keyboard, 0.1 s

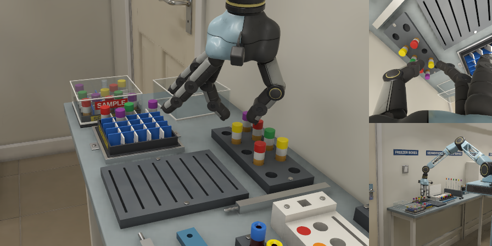R 97 273 673, 2 99 14, -97 -1 26, 28, tips 0 -27 176, 30 119 162, 0 24 178, -30 124 157. Camera 370, 1 41 91, 100 -1 0

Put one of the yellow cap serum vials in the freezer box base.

> d18 f1 s7 e3
